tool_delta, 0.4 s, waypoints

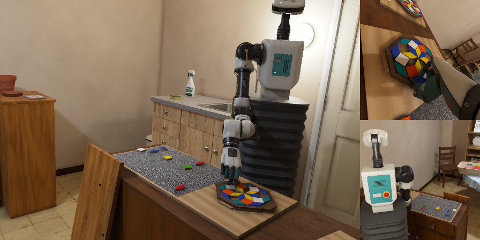R 239 466 1046, 0 100 0, -7 0 -100, 11, tips 17 29 107, 18 63 108, 7 45 62, -10 43 56, -22 42 51. Base. Camera 496, 1 21 98, 100 -7 0

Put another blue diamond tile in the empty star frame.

R500500502500500500499t500499500i500499500m500500500r500499500l500500500 B500500500
